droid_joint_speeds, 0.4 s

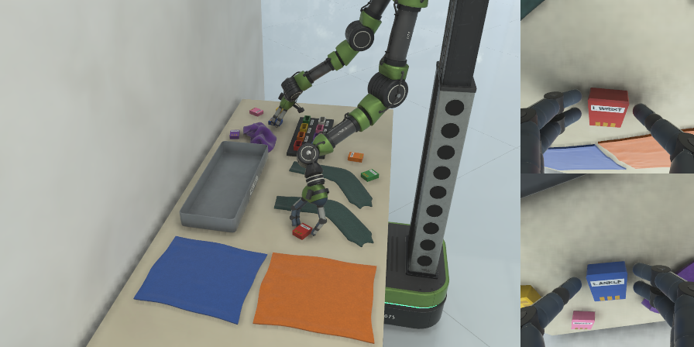R joints -16 21 38 -50 -69 -30, 588 -181 22, 42 -7 -90, 19 98 1, 58, tips 0 -38 146, 12 37 146, -12 37 147. L joints 38 2 65 -50 -70 -39, 343 553 22, 22 37 -90, -87 50 0, 57, tips 0 38 146, 12 -37 146, -12 -37 147. Torso joints 828. Base. Camera 151 1810 1080, 22 -80 -55, -97 -23 -4

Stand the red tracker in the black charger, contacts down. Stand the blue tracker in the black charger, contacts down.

[0.00, 0.01, -0.01, 0.00, 0.00, 0.00, 0.61, 0.000, 0.013, 0.000, 0.000, -0.013, -0.002, 0.000, -0.012, -0.001, 0.00, 0.00, 0.00, 0.00, 0.00, 0.00, 0.62, 0.000, -0.012, 0.000, 0.000, 0.015, 0.000, 0.000, 0.014, 0.001, 0.000, 0.000, 0.000, 0.000]
